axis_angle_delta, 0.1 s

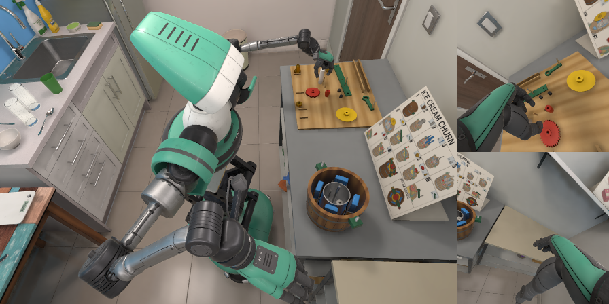R 348 -414 430, 0 0 -100, 100 -1 0, 96, tips 15 -12 123, 21 106 124, 4 106 125, -13 107 122, -28 104 102. L 359 571 156, 1 0 -100, -89 -46 -1, 22, tips 15 -21 124, 15 -72 126, 7 -44 74, -10 -40 66, -21 -39 60. Base. Camera 368 -540 1004, -29 53 -80, 94 32 -13

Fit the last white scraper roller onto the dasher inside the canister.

right position: 0.0 0.0 0.0; thumb: 0.0 0.0 0.0
left position: -0.2 5.8 -0.7; rotation: 0.47 -0.24 0.85 1.1; gripper: 2.1; thumb: 0.0 -0.1 0.0; index: 0.0 0.0 0.0; middle: 0.0 0.1 0.0; little: 0.0 0.0 0.0
base: 0.0 0.0 0.0
